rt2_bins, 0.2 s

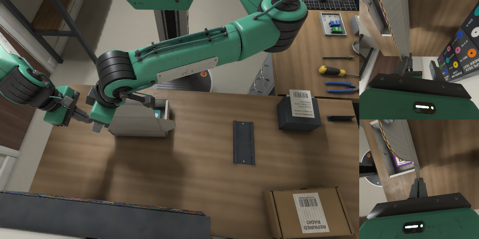R 632 -184 161, 0 31 -95, 100 -5 -2, 2. L 662 -87 256, 12 -50 -86, 99 -4 16, 59. Base. Camera 857 179 752, -38 -9 -92, -10 99 -5

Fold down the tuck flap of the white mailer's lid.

0 128 128 128 128 128 128 255 115 129 122 127 118 128 116 128 128 128
